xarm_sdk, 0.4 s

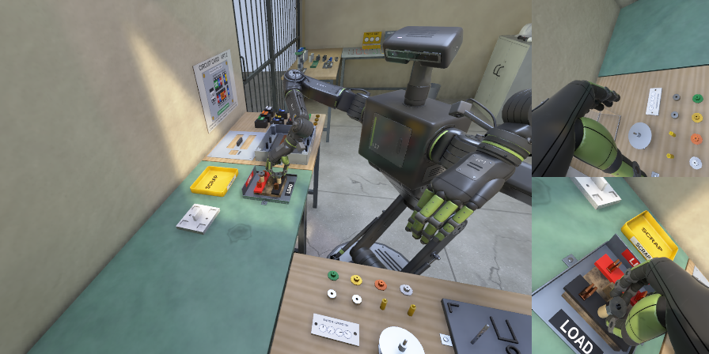R 418 -229 930, -1 0 -100, 93 -37 -1, 22, tips 15 29 124, 25 65 126, 6 66 125, -10 41 59, -21 40 54. L 338 372 1171, 0 0 -100, -100 0 0, 96, tips 15 12 123, 21 -106 124, 4 -106 125, -13 -107 122, -28 -104 102. Base. Camera 737 584 1537, -25 -78 -58, -93 36 -8
right.set_servo_cartesian([418.3, -229.1, 930.1, -179.5, 0.1, 68.6])
right.set_gripper_position(194)
right.move_thumb(15.3, 28.7, 123.6)
right.move_index(24.9, 65.2, 125.5)
right.move_middle(5.6, 65.9, 125.0)
right.move_ring(-9.8, 40.8, 59.3)
right.move_little(-21.0, 39.8, 53.5)
left.set_servo_cartesian([337.6, 371.6, 1171.0, 179.8, -0.1, -90.0])
left.set_gripper_position(850)
left.move_thumb(15.1, 12.0, 123.1)
left.move_index(21.1, -105.7, 124.2)
left.move_middle(4.0, -106.2, 125.3)
left.move_ring(-12.5, -106.9, 121.5)
left.move_little(-28.1, -104.4, 102.2)
base.move(0.0, 0.0, 0.0)

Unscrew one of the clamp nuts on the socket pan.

right.set_servo_cartesian([416.9, -231.1, 932.3, -180.1, 0.2, 110.4])
right.set_gripper_position(64)
right.move_thumb(16.6, 43.0, 119.3)
right.move_index(22.9, 54.3, 122.5)
right.move_middle(5.9, 58.2, 122.0)
right.move_ring(-9.9, 41.8, 57.5)
right.move_little(-21.1, 40.7, 51.2)
left.set_servo_cartesian([337.0, 371.4, 1171.7, 179.9, -0.1, -90.0])
